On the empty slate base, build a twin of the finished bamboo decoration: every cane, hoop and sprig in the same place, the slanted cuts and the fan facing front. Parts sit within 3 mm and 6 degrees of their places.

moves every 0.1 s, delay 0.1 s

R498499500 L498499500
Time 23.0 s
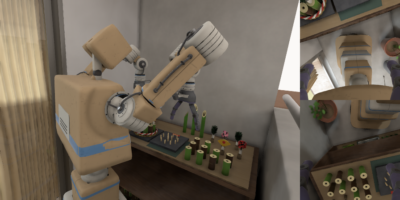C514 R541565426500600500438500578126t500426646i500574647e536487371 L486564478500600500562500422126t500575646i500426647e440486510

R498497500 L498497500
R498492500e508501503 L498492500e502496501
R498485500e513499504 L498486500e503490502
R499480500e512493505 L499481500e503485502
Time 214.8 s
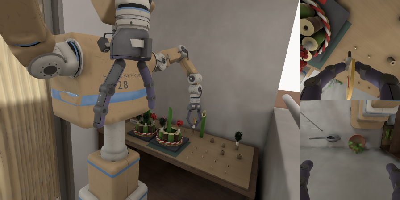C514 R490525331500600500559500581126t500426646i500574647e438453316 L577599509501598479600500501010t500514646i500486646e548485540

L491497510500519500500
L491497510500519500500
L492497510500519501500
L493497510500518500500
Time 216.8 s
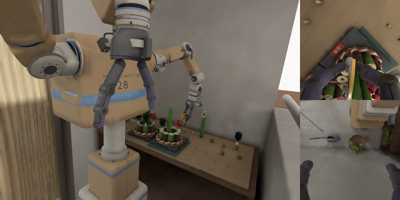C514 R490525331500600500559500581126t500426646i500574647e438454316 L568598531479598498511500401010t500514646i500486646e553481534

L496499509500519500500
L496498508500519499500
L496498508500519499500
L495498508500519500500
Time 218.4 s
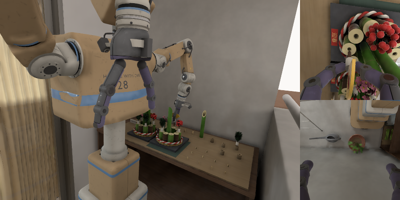C514 R490525331500600500559500581126t500426646i500574647e439453316 L549599529482598509456500410011t500514646i500486646e553475532

L499517500
L499518500
L499517500
L498514500
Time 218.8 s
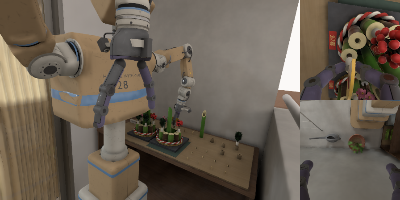C514 R491525331500600500559500581126t500426646i500574647e438453316 L549607529481598508457499410011t500514646i500486646e554482534

L498507500
hold
Lt500491496i500511496
hold
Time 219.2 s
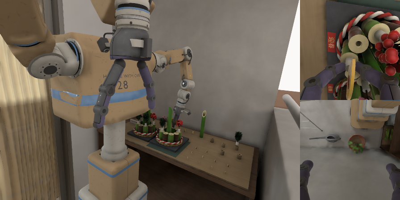C514 R490525331500600500559500581126t500426646i500574647e438454316 L549610529481598508457499410011t500514646i500486646e554487535

Lt500493497i500508497
Lt500498499i500503499
Lt500501500i500499500
Lt500504500i500497500
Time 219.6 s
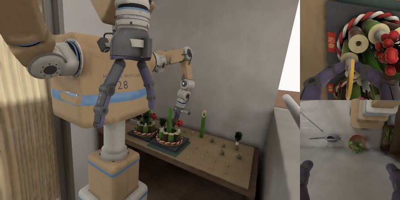C514 R490525331500600500559500581126t500426646i500574647e438453316 L549610529481598508457499410013t500514646i500485646e554487535

Lt500505500i500496500
Lt500517500i500484500
Lt500517500i500484500
Li500487500
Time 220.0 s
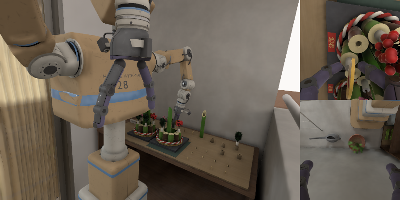C514 R490525331500600500559500581126t500426646i500574647e438453316 L549610529481598508457499410040t500530646i500472647e554487535

hold
hold
L499497499
L501488499
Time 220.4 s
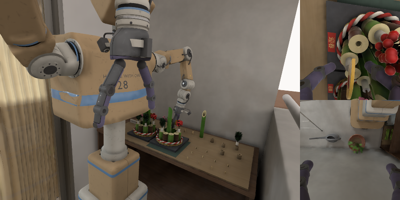C514 R490525331500600500559500581126t500426646i500574647e438453316 L549610529481598508457499410051t500534646i500467646e554487535

L503477498
L504468497
L507465498500500499500
L514470502498498495500
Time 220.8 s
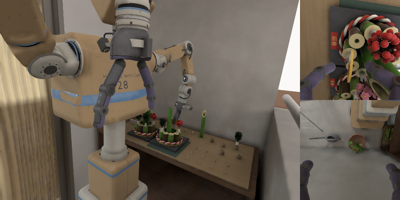C514 R490525331500600500559500581126t500426646i500574647e438454316 L551598528482598508457500410051t500534646i500466646e553474532

L522476508496496491500
L527485513495494488500
L530490515494493485500
L531492515494494484500
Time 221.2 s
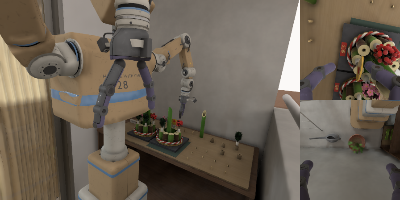C514 R490525331500600500559500581126t500426646i500574647e439453316 L562591531496600501463500407051t500534646i500466646e548467531

L530493515495494484500
L530493515496493484500
L531493515496493483500
L530494514496494483500
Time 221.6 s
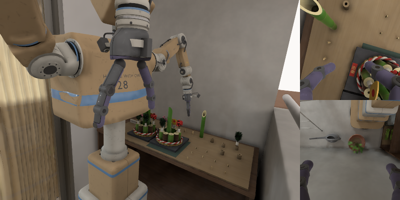C514 R490525331500600500559500581126t500426646i500574647e439454316 L577588538519598494473499404051t500534646i500466646e542467535

L530494514497494483500
L530493515498493483500
L527494513498494484500
L521495510498495488500
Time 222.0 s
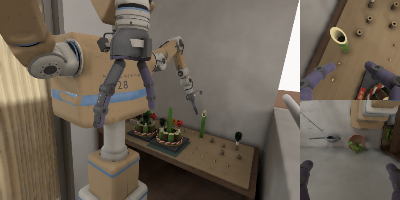C514 R490525331500600500559500581126t500426646i500574647e438454316 L591586544543590492482500402051t500534646i500466646e539471540

L515496507499496491500
L507497503
L501498501
hold
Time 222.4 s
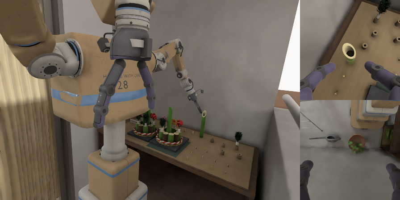C514 R490525331500600500559500581126t500426646i500574647e438454316 L597585546552585493486500401051t500534646i500466646e538474542

hold
L504507499t500495500i500505500
L510516498
L513521499i500505500
L514522499t500496500i500505500
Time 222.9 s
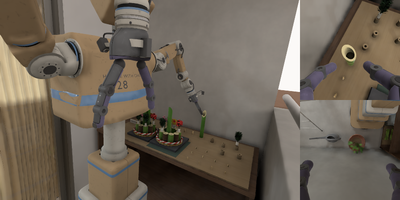C514 R490525331500600500559500581126t500426646i500574647e439454316 L600589546552585492486500401044t500531646i500469647e540478542

L511517498t500496500i500505500
L506511498t500496500i500505500
L502504499t500496500i500505500
L500500500t500496500i500505500
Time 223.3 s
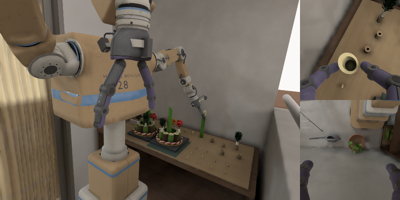C514 R491525331500600500559500581126t500426646i500574647e438454316 L605597545552585492486500401034t500526646i500475646e544486543

Lt500496500i500505500
Lt500496500i500505500
Lt500498500i500501500
Lt500493498i500511496
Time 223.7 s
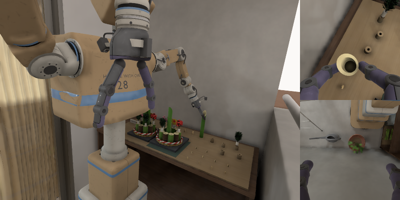C514 R490525331500600500559500581126t500426646i500574647e438454316 L605598545552585493486500401025t500522646i500480647e545487543

Lt500485494i500523490
L498497500t500479491i500531485
L498490500i500529486
L499482500t500479491i500529486
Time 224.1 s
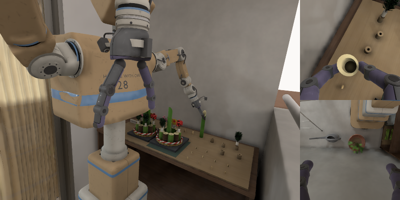C514 R490525331500600500559500581126t500426646i500574647e438454316 L605598545552585493486500401021t500520645i500482646e544487543

L499477500
L498476499
L497471499500496501500
L496469499500491502500e488475497
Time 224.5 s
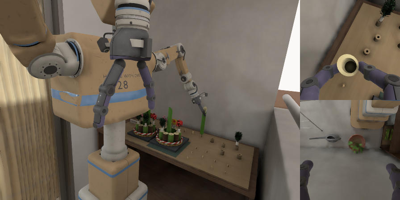C514 R490525331500600500559500581126t500426646i500574647e438454316 L605588545552585493487500401021t500520645i500482646e541477542

L496475498500486504500
L495483498500483505500
L495489499499482505500
L495490499499481505500
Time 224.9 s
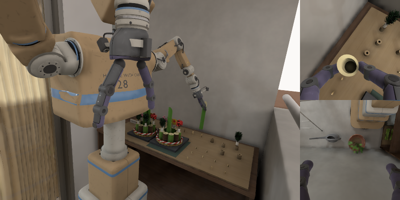C514 R490525331500600500559500581126t500426646i500574647e439453315 L604579545548587503506500400021t500520645i500482646e538471540

L495491499499481506500
L494491498498481506500
L494491498498481505500
L495491498498482505500
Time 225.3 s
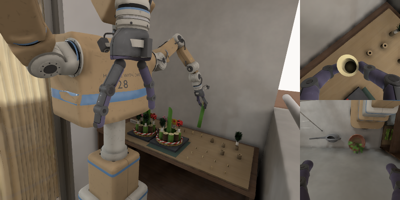C514 R490525331500600500559500581126t500426646i500574647e439453315 L601576545537592514537499407021t500520645i500482646e540467537

L495491499497482505500
L495492499497481505500
L494492498497481504500
L494491498497481504500
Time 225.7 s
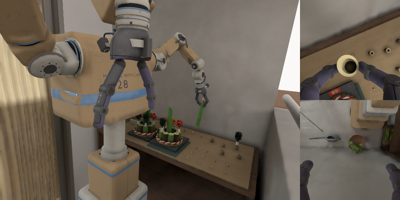C514 R490525331500600500559500581126t500426646i500574647e438453315 L600573544527594519558499419021t500520645i500482646e542467536

L493491498497481503500
L492492497497481502500
L492491497497481502500
L491491497498482502500
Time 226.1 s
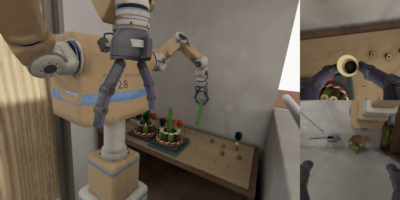C514 R490525331500600500559500581126t500426646i500574647e438453315 L597570543517596521579499439021t500520645i500482646e543466535

L490492496498482502500
L489491496498481501500
L489491495498480501500
L488491494499480501500
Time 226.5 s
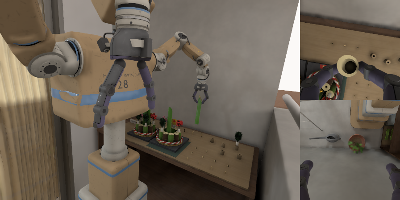C514 R490525331500600500559500581126t500426646i500574647e438453315 L593567542509597522593499463021t500520645i500482646e543465534

L487491494500481500500
L486491494500481500500
L485492492500481500500
L485492492501481501500
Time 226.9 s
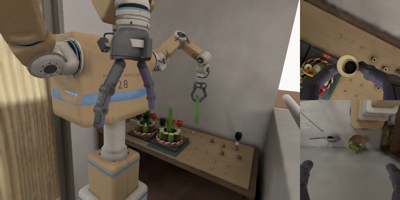C514 R490525331500600500559500581126t500426646i500574647e438453315 L588564540502597522600499492021t500520645i500482646e542464534

L484491492501481501500
L484491491502481501500
L483492491502481501500
L482492490503480501500
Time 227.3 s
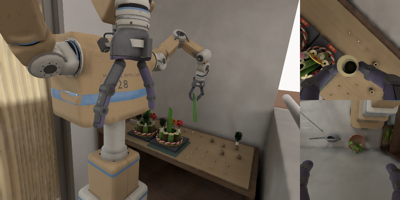C514 R490525331500600500559500581126t500426646i500574647e439453315 L581561536494597524597500525021t500520645i500482646e542462533

L482491489503481501500
L481491489503481502500e504490489
L481492489503481503500e505489487
L481492489504481503500e506493489
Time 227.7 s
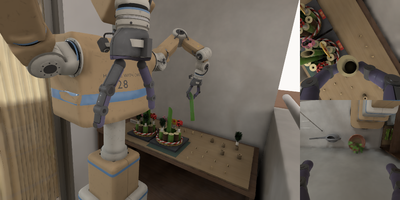C514 R490525331500600500559500581126t500426646i500574647e439453315 L574558532487596526588499548021t500520645i500482646e542460531

L480492489504481504500e505491488
L480492489503481504500e505491487
L480492488503481504500
L479492488503481504500
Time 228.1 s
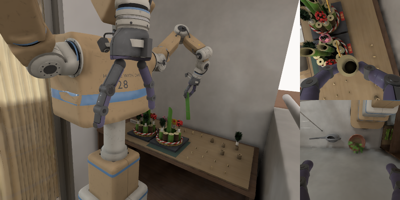C514 R490525331500600500559500581126t500426646i500574647e439453316 L566555528475593526571499571021t500520645i500482646e544456526

L479492489502481505500
L480492489502482505500
L480492488502481505500e501498497
L480492488501481505500e500493493
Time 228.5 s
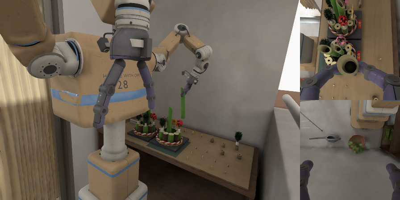C514 R490525331500600500559500581126t500426646i500574647e439453316 L557552523462590521548499588021t500520645i500482646e543456525

L480492489501482506500e498494496
L481493490501484505500e497499501
L485494493500487504500
L490495495500490503500
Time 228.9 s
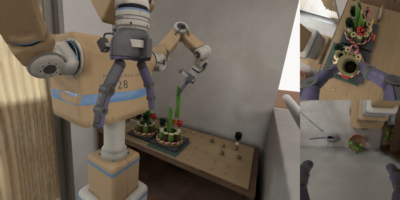C514 R490525331500600500559500581126t500426646i500574647e439453315 L548549517450586511520500598021t500520645i500482646e541453525

L494497497
hold
hold
hold
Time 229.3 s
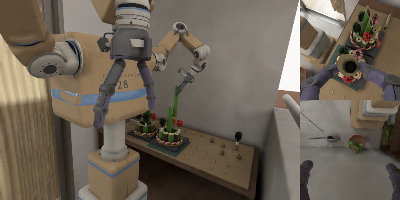C514 R490525331500600500559500581126t500426646i500574647e439453315 L546549517448585507514500599021t500520645i500482646e541454526

L497508499
L497520498499502500500
L497531499
L498538500
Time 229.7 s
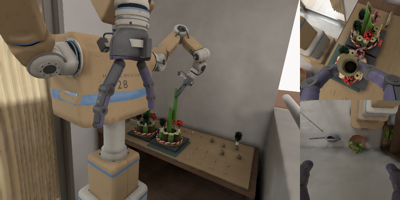C514 R490525331500600500559500581126t500426646i500574647e439453315 L546557516447585508516501599021t500520645i500482646e545460528

L499540500
L499540499
L498536499
L497529500
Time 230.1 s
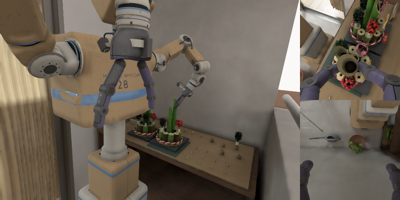C514 R491525331500600500559500581126t500426646i500574647e438453315 L546575516447584507516501599021t500520645i500482646e553473531

L496523500
L495520500
L496520500
L498521499
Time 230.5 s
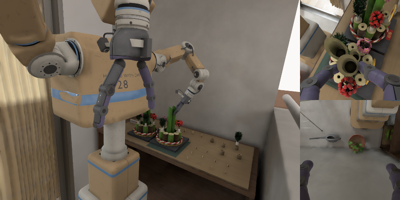C514 R490525331500600500559500581126t500426646i500574647e438453315 L544584516447585507516501599021t500520645i500482646e555480533

L499520499
L498517500
L498509500
hold
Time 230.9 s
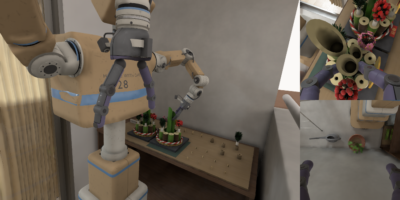C514 R491525331500600500559500581126t500426646i500574647e438453315 L544593516447585508516501599021t500520645i500482646e556491535

hold
Lt500484493i500522491
L499498500t500494498i500508498
Lt500501500i500499500
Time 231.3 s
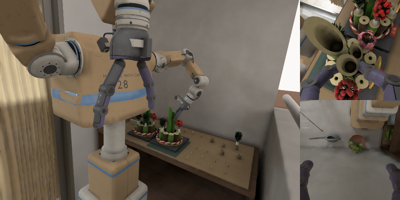C514 R490525331500600500559500581126t500426646i500574647e438453315 L545593516448585508516501599022t500520645i500482646e557491535

Lt500503500i500497500
Lt500505500i500496500
Lt500507500i500493500
Lt500504500
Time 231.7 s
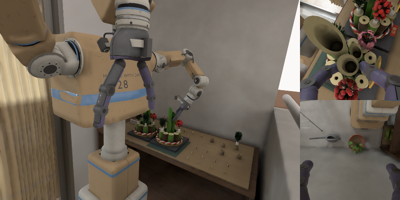C514 R490525331500600500559500581126t500426646i500574647e438453315 L545593516448585508516501599030t500525646i500478646e557491535

hold
L500497500
L505489499
L511479498
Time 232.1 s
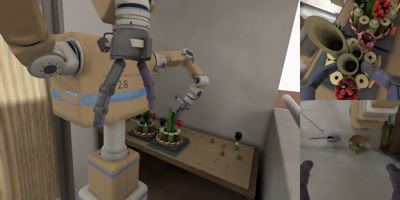C514 R490525331500600500559500581126t500426646i500574647e438453315 L545592516448585508516501599038t500528646i500473646e557491535

L518473497500500498500e502480493
L523474497500499496500e501479493
L531488497499498490500e499489497
L536504496498498485500e498499501
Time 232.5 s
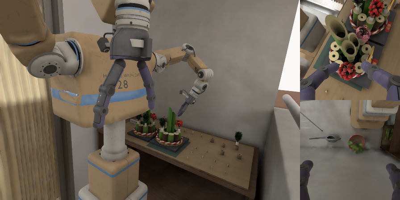C514 R490525330500600500559500581126t500426646i500574647e438453315 L555583515452587507515500599038t500528646i500473646e557483532

L539512496498498482500
L540515495498497481500
L539515495498497481500
L540515495499497480500
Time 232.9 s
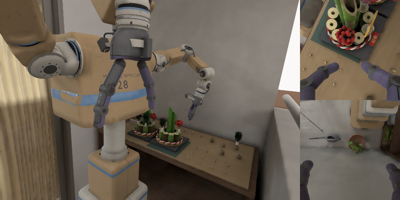C514 R490525331500600500559500581126t500426646i500574647e438453316 L573589512475597502511501599038t500528646i500473646e556484534

L540515495499498479500
L540515495499498479500
L541516494499497479500
L539516494499497480500
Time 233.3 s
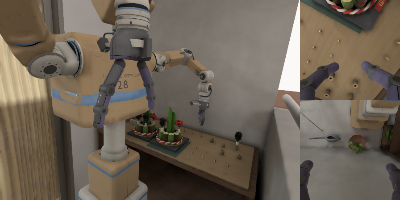C514 R490525331500600500559500581126t500426646i500574647e438453315 L594597509507600499507500600038t500528646i500473646e555492536

L540516494500497480500
L540516495500497480500
L540517495500498480500
L540517494500498479500
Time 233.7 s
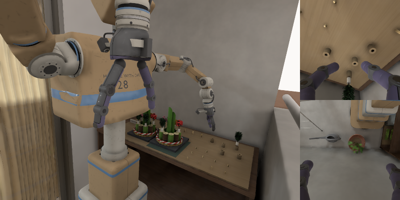C514 R490525331500600500559500581126t500426646i500574647e438453315 L610603507531595498504500600038t500528646i500473646e555502537

L540516494500497479500
L540516494501497479500
L538516495501497480500
L535515495501497481500
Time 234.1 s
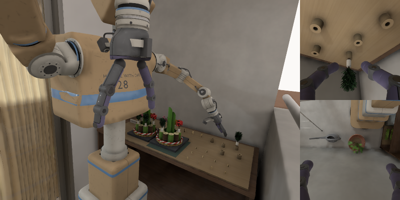C514 R490525331500600500559500581126t500426646i500574647e438453315 L629611504557582499501500600038t500528646i500473646e552520536

L527512496501498485500
L519508497501499489500
L509504498501500493500
hold
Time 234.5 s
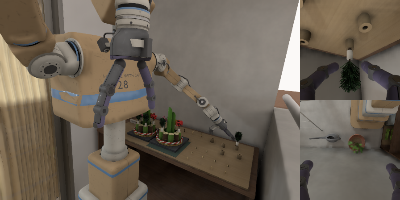C514 R490525331500600500559500581126t500426646i500574647e438453315 L641616502571571501498500600038t500528646i500473646e550535530

hold
hold
L506505500t500496500i500505500
L514511501
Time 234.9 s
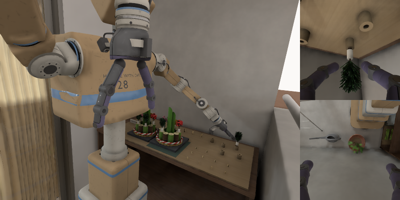C514 R490525331500600500559500581126t500426646i500574647e438453315 L641616502572569501498500600038t500527646i500473646e550536530

L518514500t500496500
L519515500t500496500i500505500
L515512500
L510507500t500496500i500505500
